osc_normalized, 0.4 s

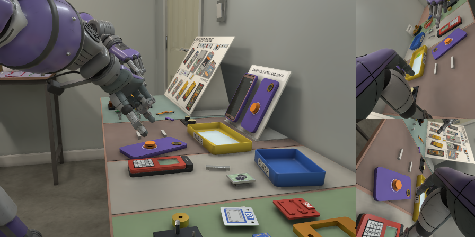R 386 -184 88, 54 -19 -82, 36 93 3, 56, tips 15 -2 125, 15 96 126, 6 43 74, -10 40 66. L 413 148 123, 29 -12 -95, -41 88 -24, 57, tips 15 2 125, 15 -96 125, 6 -44 74, -10 -40 66. Base. Camera 262 -834 268, 28 93 -25, 96 -28 1

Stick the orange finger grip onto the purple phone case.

[-0.024, -0.161, 0.111, 0.000, 0.000, 0.000, -0.19, 0.000, 0.000, 0.000, 0.000, 0.000, 0.000, 0.000, 0.000, 0.000, 0.000, 0.000, 0.000, 0.000, 0.000, 0.000, 0.000, 0.000, 0.000, -0.19, 0.000, 0.000, 0.000, 0.000, 0.000, 0.000, 0.000, 0.000, 0.000, 0.000, 0.000, 0.000, 0.000, 0.000, 0.000]
